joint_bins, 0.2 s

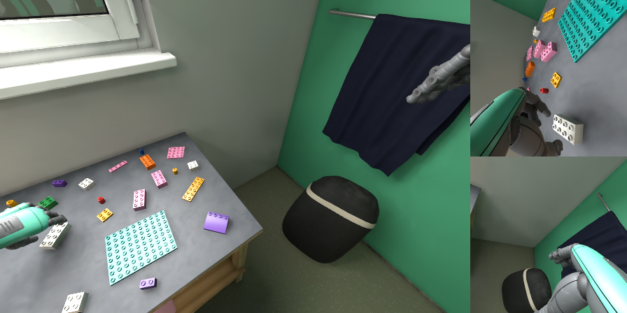R joints 64 110 -18 129 104 -76 32, 396 -339 377, 0 0 -100, 100 0 0, 96, tips 15 -12 123, 21 106 124, 4 106 125, -13 107 122, -28 104 102. L joints 47 110 -74 122 34 -5 11, 413 451 49, 34 36 -87, -71 70 1, 26, tips 15 -18 125, 15 -76 125, 6 -44 75, -10 -40 67, -21 -39 60. Torso joints 170. Base. Head -4 32. Camera 185 -6 515, 71 -6 -70, -7 -100 2

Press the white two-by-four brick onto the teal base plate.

128 128 128 128 128 128 128 255 128 128 128 128 128 128 128 128 128 128 128 128 128 128 128 67 138 177 119 144 155 126 71 128 128 128 128 128 128 128 128 128 128 128 128 128 128 128 128 128 128 128 128 128
